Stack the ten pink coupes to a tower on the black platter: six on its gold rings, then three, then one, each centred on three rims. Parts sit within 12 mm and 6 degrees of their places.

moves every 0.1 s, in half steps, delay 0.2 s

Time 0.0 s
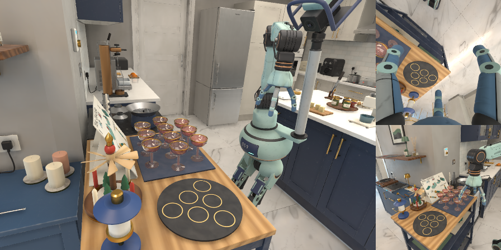C523 R592565462500600501553501415142t500418647i571541647m429541647e612498547

hold
B501502499
B505506497
B509511493
B514517489
B518523487
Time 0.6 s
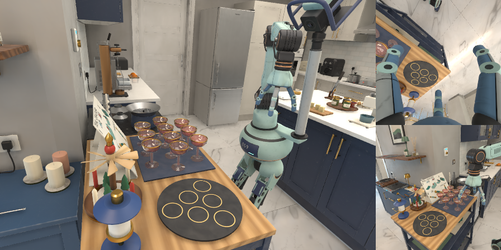C523 R590565458500600501552501415142t500418647i571541647m429541647e611498544

B521527485
B524530482
B526533480
B527535480
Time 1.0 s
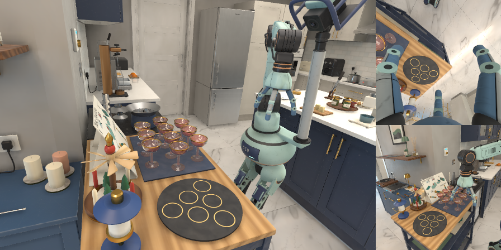C523 R584565446500600501548501412142t500418647i571541647m429541647e608498530

B528535480
B528534480
B526532480
B524529482
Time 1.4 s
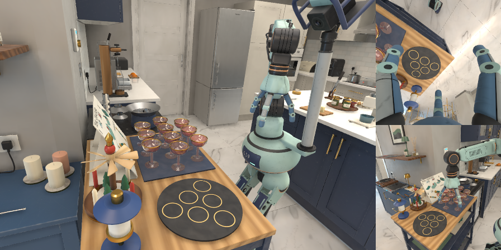C523 R574565429500600501543501410142t500418647i571541647m429541647e603498511

B521526484
B518523486
B514518489
B510513492
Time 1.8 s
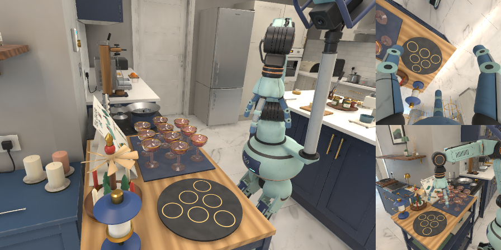C523 R565566416500600501538501408142t500418647i571541647m429541647e599498497

B506508496
hold
hold
hold
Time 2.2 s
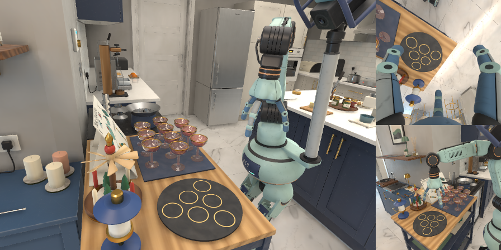C523 R562566412500600501537501407142t500418647i571541647m429541647e597499492

hold
hold
R487508509t500504500i496498500m504498500
R473518524t500512500i490494500m510494500
